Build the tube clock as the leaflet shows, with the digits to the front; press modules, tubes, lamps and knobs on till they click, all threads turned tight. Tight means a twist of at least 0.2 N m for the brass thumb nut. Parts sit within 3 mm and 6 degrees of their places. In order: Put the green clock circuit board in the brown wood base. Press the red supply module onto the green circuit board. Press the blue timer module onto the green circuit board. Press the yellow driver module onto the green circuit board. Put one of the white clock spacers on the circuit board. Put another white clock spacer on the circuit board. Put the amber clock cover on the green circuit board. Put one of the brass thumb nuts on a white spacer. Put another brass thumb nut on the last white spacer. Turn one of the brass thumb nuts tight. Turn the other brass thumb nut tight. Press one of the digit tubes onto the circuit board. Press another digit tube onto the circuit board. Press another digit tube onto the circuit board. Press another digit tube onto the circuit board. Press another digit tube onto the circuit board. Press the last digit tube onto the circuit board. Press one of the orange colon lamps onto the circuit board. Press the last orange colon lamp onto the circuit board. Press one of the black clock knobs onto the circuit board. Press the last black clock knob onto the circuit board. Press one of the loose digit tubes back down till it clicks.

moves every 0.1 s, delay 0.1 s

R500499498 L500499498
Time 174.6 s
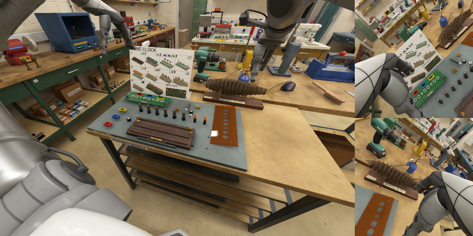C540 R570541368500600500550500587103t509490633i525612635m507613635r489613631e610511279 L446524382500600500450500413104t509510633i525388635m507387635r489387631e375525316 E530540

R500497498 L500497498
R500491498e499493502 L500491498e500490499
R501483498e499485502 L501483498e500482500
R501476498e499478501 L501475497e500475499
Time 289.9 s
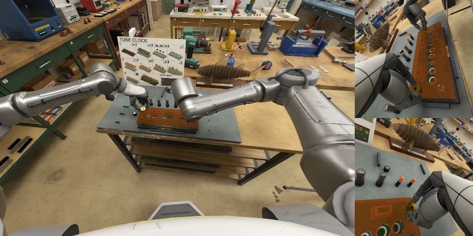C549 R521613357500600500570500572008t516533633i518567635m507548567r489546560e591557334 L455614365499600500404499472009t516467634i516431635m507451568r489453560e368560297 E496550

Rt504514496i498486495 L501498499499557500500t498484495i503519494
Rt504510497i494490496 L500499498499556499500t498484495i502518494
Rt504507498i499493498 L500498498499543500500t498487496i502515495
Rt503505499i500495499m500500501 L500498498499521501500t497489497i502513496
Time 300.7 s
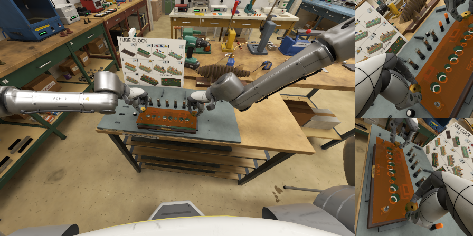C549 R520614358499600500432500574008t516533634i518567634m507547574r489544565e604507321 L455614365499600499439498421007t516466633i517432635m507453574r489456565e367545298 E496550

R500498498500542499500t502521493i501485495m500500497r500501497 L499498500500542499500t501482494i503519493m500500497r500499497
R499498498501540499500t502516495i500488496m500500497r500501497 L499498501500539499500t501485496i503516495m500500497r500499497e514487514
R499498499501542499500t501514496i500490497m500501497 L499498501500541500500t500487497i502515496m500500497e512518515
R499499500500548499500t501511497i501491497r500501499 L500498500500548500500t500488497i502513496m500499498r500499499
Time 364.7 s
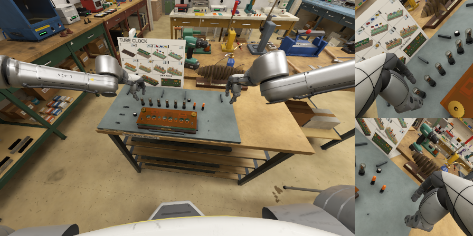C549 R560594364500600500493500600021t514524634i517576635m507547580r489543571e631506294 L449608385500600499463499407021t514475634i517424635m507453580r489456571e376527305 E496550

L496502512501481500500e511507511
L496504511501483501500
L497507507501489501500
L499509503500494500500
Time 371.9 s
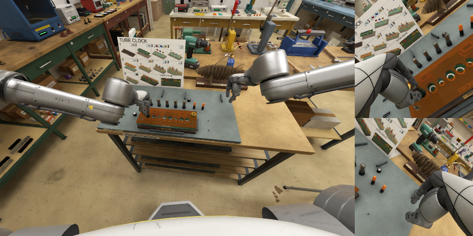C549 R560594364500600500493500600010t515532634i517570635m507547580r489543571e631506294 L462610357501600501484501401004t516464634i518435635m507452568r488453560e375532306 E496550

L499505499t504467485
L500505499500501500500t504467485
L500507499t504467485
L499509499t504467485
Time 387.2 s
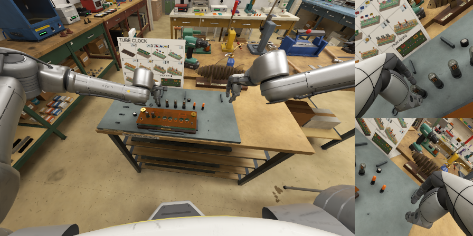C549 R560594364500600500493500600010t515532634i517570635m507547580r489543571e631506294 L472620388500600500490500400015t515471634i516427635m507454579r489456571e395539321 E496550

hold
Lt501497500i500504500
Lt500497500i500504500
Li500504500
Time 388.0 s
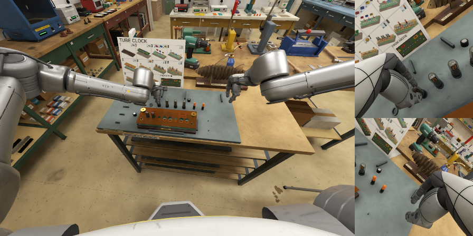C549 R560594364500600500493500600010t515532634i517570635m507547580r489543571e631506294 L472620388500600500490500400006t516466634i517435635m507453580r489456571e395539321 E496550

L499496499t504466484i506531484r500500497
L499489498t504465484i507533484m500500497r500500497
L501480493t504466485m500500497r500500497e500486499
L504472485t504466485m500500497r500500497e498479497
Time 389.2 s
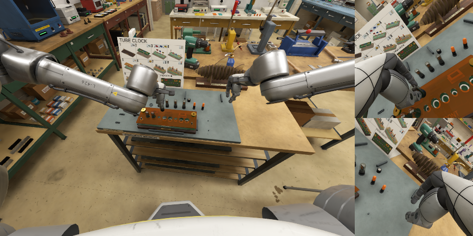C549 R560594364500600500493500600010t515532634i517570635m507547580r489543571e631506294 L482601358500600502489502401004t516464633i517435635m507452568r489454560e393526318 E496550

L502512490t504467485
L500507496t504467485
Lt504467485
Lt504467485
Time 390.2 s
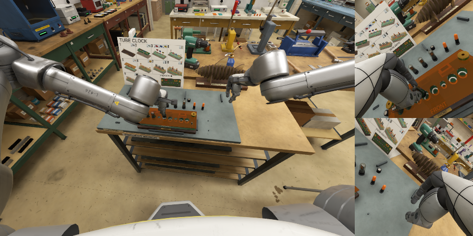C549 R560594364500600500493500600010t515532634i517570635m507547580r489543571e631506294 L483606354500600502488502401004t516464633i517435635m507452568r489454560e394531319 E496550

L499508499t504467485
L499507499t503467485
Lt503467485
Lt503467485
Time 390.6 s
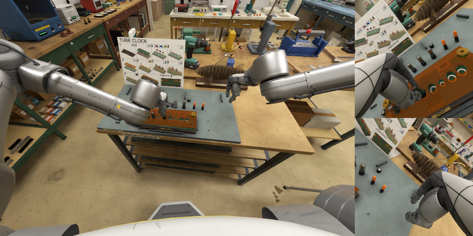C549 R560594364500600500493500600010t515532634i517570635m507547580r489543571e631506294 L483610354500600502488502401004t516464633i517435635m507452568r489454560e394533320 E496550

Lt503467485
Lt503467485
L499501499t503467485
L499503499501500499500t503467485
L499504499t503467485e499503500
L498504499t503467485
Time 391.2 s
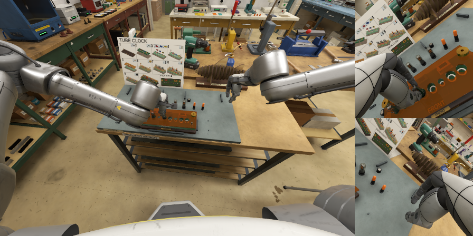C549 R560594364500600500493500600010t515532634i517570635m507547580r489543571e631506294 L483611354500600502488502401004t516464633i517435635m507452568r489454560e394534320 E496550

L499506499t503467485
L499509499t503467485
L499511499t503467485
L499513499t503467485
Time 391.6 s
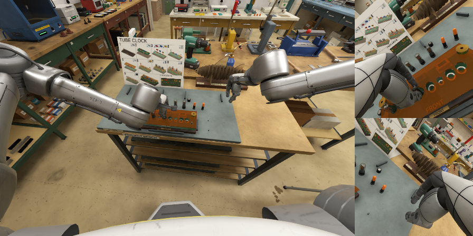C549 R560594364500600500493500600010t515532634i517570635m507547580r489543571e631506294 L483613354501600503488503401004t516464633i517435635m507452568r489454560e394536320 E496550

L499514499t504467485
L499513499t504467485
L499509499t504467485
L498502499t504466485
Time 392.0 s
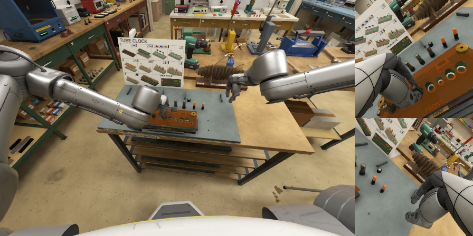C549 R560594365500600500493500600010t515532634i517570635m507547580r489543571e631506295 L483614355501600504488504401004t516464633i517436635m507452568r489454560e394537321 E496550

L498499499t504466485
Lt504466485
Lt504466485
L499500498t504466485
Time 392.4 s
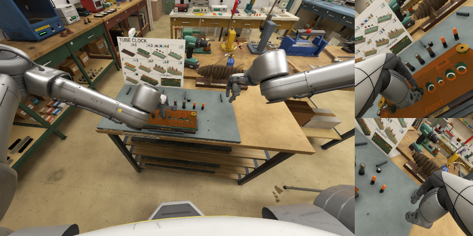C549 R560594364500600500493500600010t515532634i517570635m507547580r489543571e631506294 L483613355501600502488502401004t516464634i517436635m507452568r489454560e394537320 E496550

Lt504466485
Lt502482494i503517494
L499499498t500501500i500501500
Li500499500
L499498499
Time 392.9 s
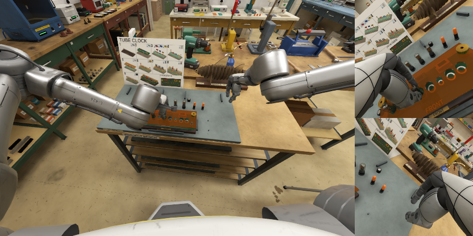C549 R560594364500600500493500600010t515532634i517570635m507547580r489543571e631506294 L483613354501600503488503401006t516465634i517435635m507452568r489454560e394537320 E496550

Lt500500499
L499497499t500501500i500500499
L499496499t499505500i499496500m500500501e501494500
L499493499t499506500i499493500m500499504r500502505
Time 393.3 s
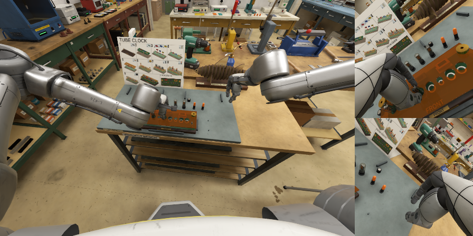C549 R560594364500600500493500600010t515532634i517570635m507547580r489543571e631506294 L483613354501600502488502401008t516467634i517433635m507452568r489454560e394536320 E496550

L499487499t499504500m500500505r500501506
L499479500i500498500m500502508r500501506
L500477510m500502506r500501506
L501482526499500500500t500499500m500499504
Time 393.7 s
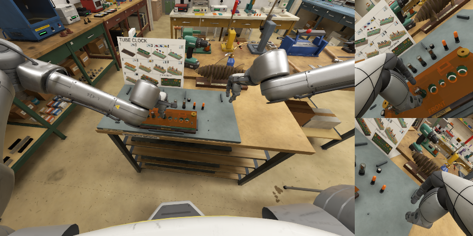C549 R560594364500600500493500600010t515532634i517570635m507547580r489543571e631506294 L483608355501600503488503401017t515472634i516426635m507452574r489455566e394532319 E496550

L501491541m500500502e510491504
L501499550499500501500m500500502r500500501
L501506551
L502512548500500500500m499500502
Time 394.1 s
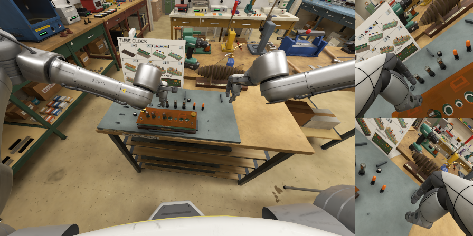C549 R560594364500600500493500600010t515532634i517570635m507547580r489543571e631506294 L483604370500600501488501401015t515471634i516427635m507453578r489456571e397528321 E496550

L501515538e516512509
L500517523e512514507
L500513510
L499507502
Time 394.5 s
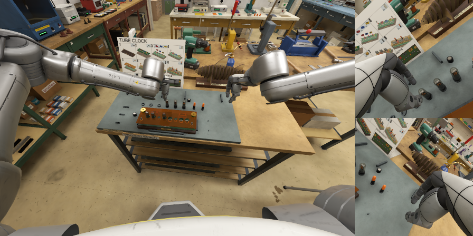C549 R560594364500600500493500600010t515532634i517570635m507547580r489543571e631506294 L484610386499600500488500401015t515471634i516427635m506453580r489456571e403532324 E496550

hold
L499500498500500500500
hold
hold
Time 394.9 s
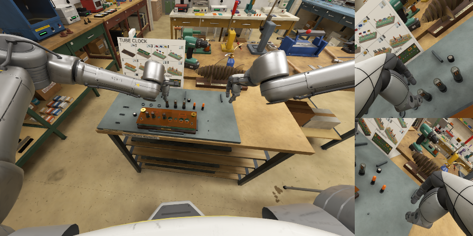C549 R560594364500600500493500600010t515532634i517570635m507547580r489543571e631506294 L484612387500600500488500401015t515471634i516427635m506453580r489456571e403534324 E496550

L499503499500499500500
L499506498500498499500
L499509498500498499500
L499511499500499500500
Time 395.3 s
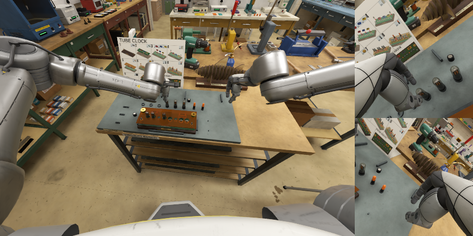C549 R560594364500600500493500600010t515532634i517570635m507547580r489543571e631506294 L484614386500600500490500401015t515471634i516427635m506453580r489456571e403535325 E496550

L499512499
L499511499
L499508498
L499505499
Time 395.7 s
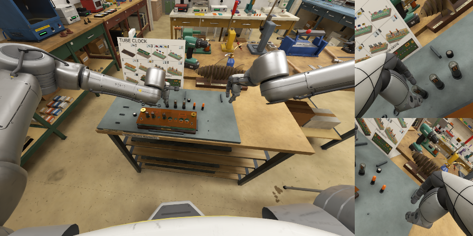C549 R560594364500600500493500600010t515532634i517570635m507547580r489543571e631506294 L484619386500600500490500400015t515471634i516427635m506453580r489456571e404539325 E496550

L499502499
hold
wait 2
Lt501497500i500504500
hold
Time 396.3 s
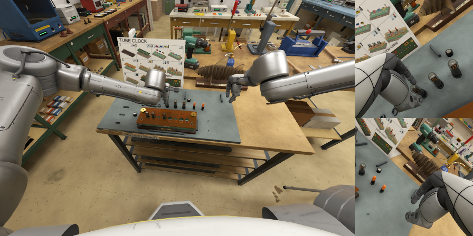C549 R560594364500600500493500600010t515532634i517570635m507547580r489543571e631506294 L484620386500600500490500400015t515471634i516427635m506453580r489456571e404540325 E496550

Li500504500
Lt500498500i500504500
Lt500498500i500504500
Lt500498500i500504500
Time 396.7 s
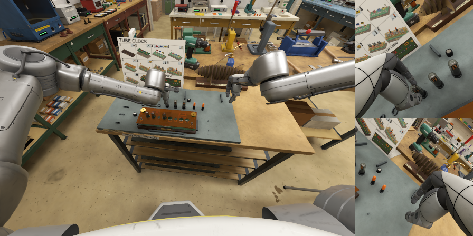C549 R560594364500600500493500600010t515532634i517570635m507547580r489543571e631506294 L484620386500600500490500400009t516468634i517432635m506453580r489456571e404540325 E496550

Lt500497501i500505500
Lt500501500i500501499
Lt501488496i502513495m500500498r500500499
Lt503474490i505525489m500500496r500500497
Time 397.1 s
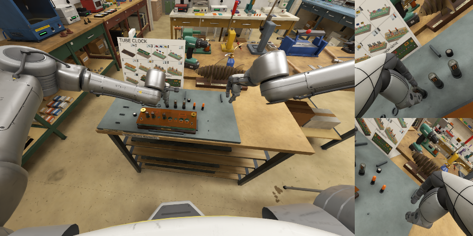C549 R560594364500600500493500600010t515532634i517570635m507547580r489543571e631506294 L484620386500600500490500400007t516468634i517435635m506453580r489456571e404540325 E496550

Lt504465484i506531484
Lt504466485m500500497r500500497
L500493498t503467485i506531484m500500497r500500497
L500485497t502474490i504525489m500500497r500500497
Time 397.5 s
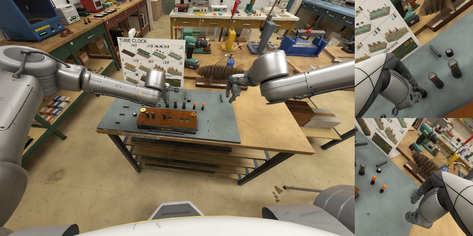C549 R560594364500600500493500600010t515532634i517570635m507547580r489543571e631506294 L484620386500600500490500400004t516465633i518436635m506453576r489456567e404540325 E496550

L501475491t501482494i502518493m500500497r500499497e498481498
L501469483t501486496i501514495m500500497r500499497e495476496
L503469471t501484495i502516494m500500497r500499497e494477495
L506473460500501500500t502483495m500500497r500499497e495482495
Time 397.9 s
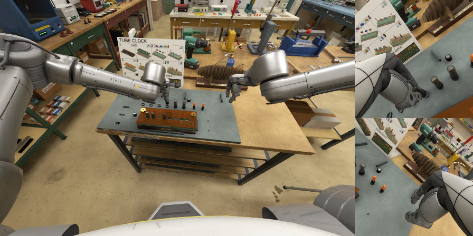C549 R560594364500600500493500600010t515532634i517570635m507547580r489543571e631506294 L485610382500600500490500400005t516466634i517436635m507452572r489455563e403534324 E496550

L507480454t502479493i503519493m500500497e494485495
L508487451500502500500t503476491i504522491m500499497r500499499e497492497
L507494453t503473489i505526489r500499499e500497499
L506501458500501500500t503470487i505529486e501501501
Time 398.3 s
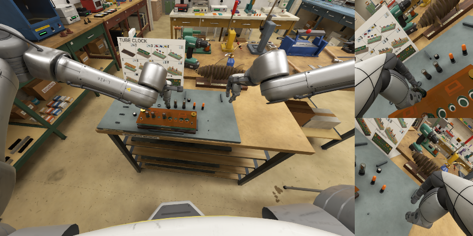C549 R560594364500600500493500600010t515532634i517570635m507547580r489543571e631506294 L488602364500600501488501401005t516465633i519436635m507452568r489454561e400527322 E496550

L504507471t504467485i505532483
L503510484t504468486
L501508494t503475490i505526489
Lt501482494i503518493m500499499r500499499
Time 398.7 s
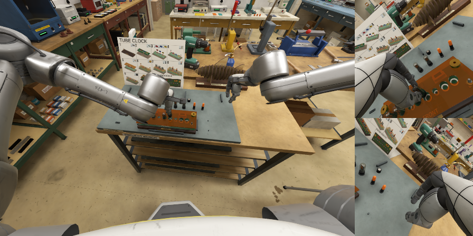C549 R560594364500600500493500600010t515532634i517570635m507547580r489543571e631506294 L490605354500600501488501401005t516465633i517436635m507451568r489454560e401529323 E496550

Lt501486496i502514495
Lt501486496
Lt501486495m500501500r500500501
L498501499501498500500t501485495m500501501
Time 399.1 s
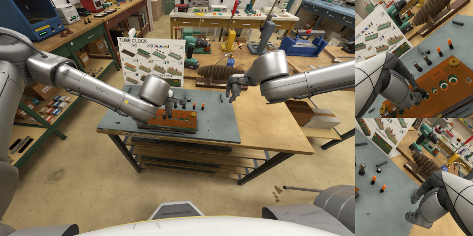C549 R560594364500600500493500600010t515532634i517570635m507547580r489543571e631506294 L490606354500600501488501401006t516465634i517436635m507451567r489453559e401530323 E496550

L498503499501497500500t501485495
L498505498t501485495
L499506498500499500500t501485495
L499508498t501485495
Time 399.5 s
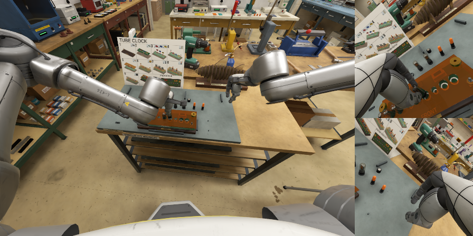C549 R560594364500600500493500600010t515532634i517570635m507547580r489543571e631506294 L490607354500600502491502400006t516465633i517436635m507452568r489453560e401531323 E496550

L499508499t501485495
L499505499t501485496
Lt501485496
Lt501485495
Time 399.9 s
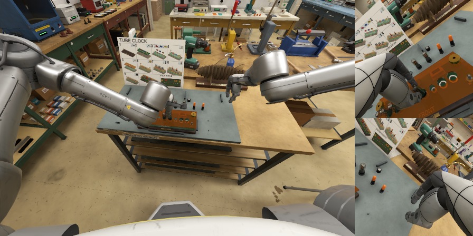C549 R560594364500600500493500600010t515532634i517570635m507547580r489543571e631506294 L490610353500600502491502400006t516465634i517436635m507452568r489453560e402534324 E496550

Lt501485495
Lt501485495
L499501500500499499500t501485495
L499504500t501485495
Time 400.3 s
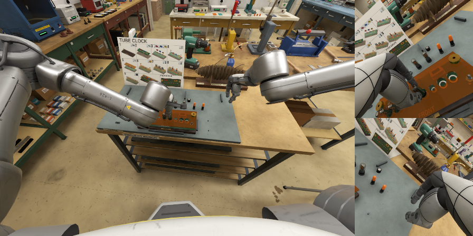C549 R560594364500600500493500600010t515532634i517570635m507547580r489543571e631506294 L490610354500600502491502400006t516465634i517436635m507452568r489453560e402534324 E496550

L499505499501500499500t501485495
L499505499t501485495
L499507499t501485495
L499509499t501485495
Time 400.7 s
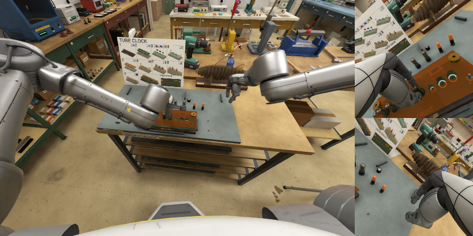C549 R560594364500600500493500600010t515532634i517570635m507547580r489543571e631506294 L490613354501600503492503400006t516465634i517436635m507452568r489453560e401536324 E496550

L499511499t501485495
L498514498t501482494i503518493r500501500e502509501
L499511499t502478492i504521491
L499507499t502476491i504525489
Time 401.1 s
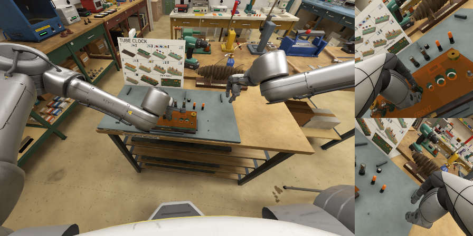C549 R560594364500600500493500600010t515532634i517570635m507547580r489543571e631506295 L490615354501600503492503400005t516465633i517436635m507452568r489453560e401539325 E496550

L499501499t503473489i506528487
L499495499t503469487i503531484
L500494499t504468486i502532483
Lt503470488i505529486
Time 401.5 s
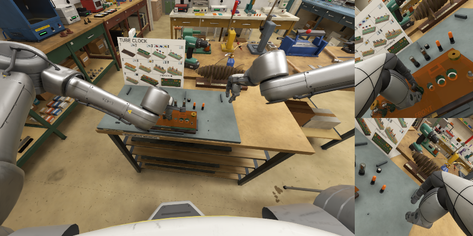C549 R560594364500600500493500600010t515532634i517570635m507547580r489543571e631506294 L490614354501600502492502400004t516465633i517437635m507452568r489454560e401537324 E496550

Lt502478492i504522491m500499499r500499499
Lt501487496i502514495
Lt501484495i501517494
L499503499t502481493i502520492
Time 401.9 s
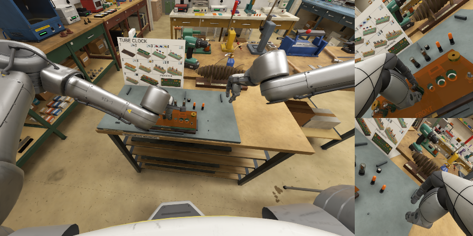C549 R560594364500600500493500600010t515532634i517570635m507547580r489543571e631506294 L490614354501600503492503400006t516465633i518436635m507451567r489453559e401537324 E496550

L499506499t502480493m500501501r500501501
L499508498t502478493i503522492
L499508498t502479493i502522491
L499511498t503474490i504527488
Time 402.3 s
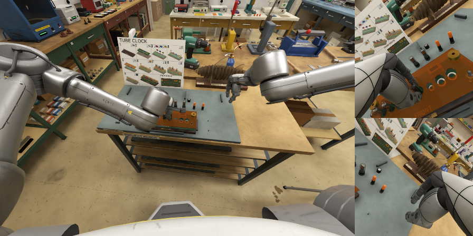C549 R560594364500600500493500600010t515532634i517570635m507547580r489543571e631506294 L490615354501600503492503400004t516464633i517436635m507452567r489454560e401538324 E496550

L499514499t503470488i506531485
L499515499t504466485i507535482
L499513499t504462481i507539477
L499504499t506458478i509543474e501498501
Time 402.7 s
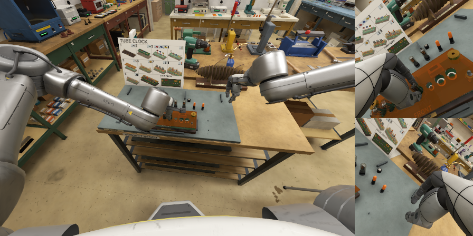C549 R560594365500600500493500600010t515532634i517570635m507547580r489543571e631506296 L490616355502600503491503400004t516464633i518436635m507452567r489454560e401539325 E496550

L499496499t506457476i509544472
L500494499t506457476
Lt506457476
Lt505461480i509541476
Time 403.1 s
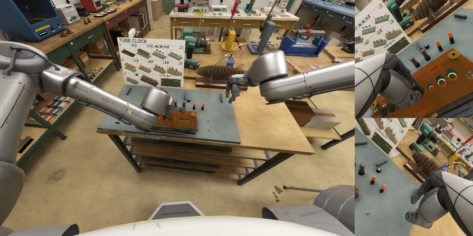C549 R560595364500600500493500600010t515532634i517570635m507547580r489543571e631506294 L490615354501600502492502400003t517463633i517435635m507452568r489454560e401537324 E496550

L499498498t503468485i507536481m500499499r500499499
Lt502478492i505526489
Lt501492498i502509498m500500499
Lt500499499i500499500m500501501r500501501
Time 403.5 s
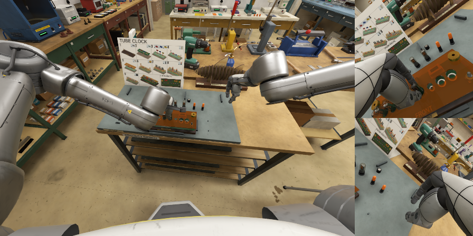C549 R560595364500600500493500600010t515532634i517570635m507547580r489543571e631506294 L490614354501600503492503400005t516464633i517435635m507451567r489453559e401537324 E496550

Lt500499499i500499500
Lt500499499i500499499
Lt500500499
Lt500502500i500498500
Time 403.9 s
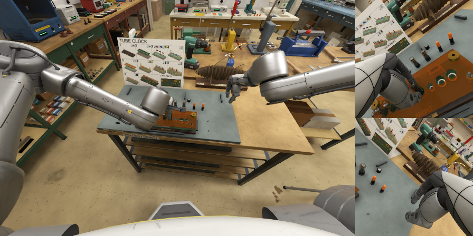C549 R560595364500600500493500600010t515532634i517570635m507547580r489543571e631506294 L490614354501600503492503400007t516465633i517432635m507452568r489454560e401537324 E496550

Lt499504500i500496500
L499498499i500497500
L499491499i500499500m500500502r500501503
L499484499t500501501m500501506r500501506
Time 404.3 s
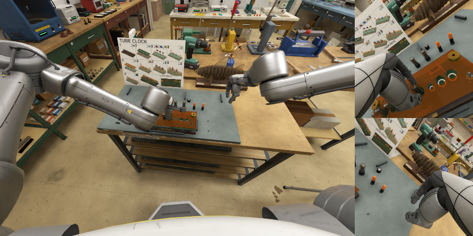C549 R560595364500600500493500600010t515532634i517570635m507547580r489543571e631506294 L490614354501600502492503400012t516468633i517429635m507452568r489454560e401537324 E496550

L499481499t500501501m500500506r500501506
L499483499t500501501m500500504r500501506
L499489499m500500502r500501505
Lm500500502
